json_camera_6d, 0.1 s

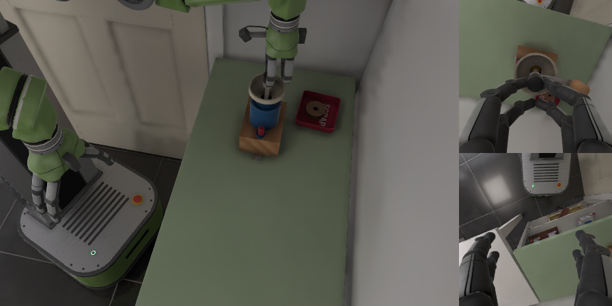R -299 60 772, 1 54 84, 53 -71 45, 126, tips 18 -74 147, 18 74 147, -18 74 147, -18 -74 147. L 111 -182 926, 0 54 84, 1 -84 53, 21, tips 18 18 147, 18 -19 147, -18 -6 142, -18 7 143. Base. Camera 918, 0 -54 -84
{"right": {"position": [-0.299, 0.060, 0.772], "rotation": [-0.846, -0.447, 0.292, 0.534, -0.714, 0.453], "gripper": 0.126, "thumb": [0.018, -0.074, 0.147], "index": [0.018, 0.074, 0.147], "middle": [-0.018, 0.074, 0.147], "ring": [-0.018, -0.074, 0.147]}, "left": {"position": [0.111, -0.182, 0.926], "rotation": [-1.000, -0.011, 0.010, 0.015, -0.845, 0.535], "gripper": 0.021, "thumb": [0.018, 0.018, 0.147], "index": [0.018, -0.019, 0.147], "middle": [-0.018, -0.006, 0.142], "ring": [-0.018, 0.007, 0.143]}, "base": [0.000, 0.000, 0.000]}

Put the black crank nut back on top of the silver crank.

{"right": {"position": [-0.299, 0.061, 0.772], "rotation": [-0.846, -0.446, 0.293, 0.534, -0.714, 0.453], "gripper": 0.126, "thumb": [0.018, -0.074, 0.147], "index": [0.018, 0.074, 0.147], "middle": [-0.018, 0.074, 0.147], "ring": [-0.018, -0.074, 0.147]}, "left": {"position": [0.107, -0.174, 0.923], "rotation": [-0.874, -0.409, 0.262, 0.485, -0.740, 0.466], "gripper": 0.006, "thumb": [0.018, 0.004, 0.141], "index": [0.018, -0.002, 0.141], "middle": [-0.018, -0.004, 0.141], "ring": [-0.018, 0.004, 0.141]}, "base": [0.000, 0.000, 0.000]}
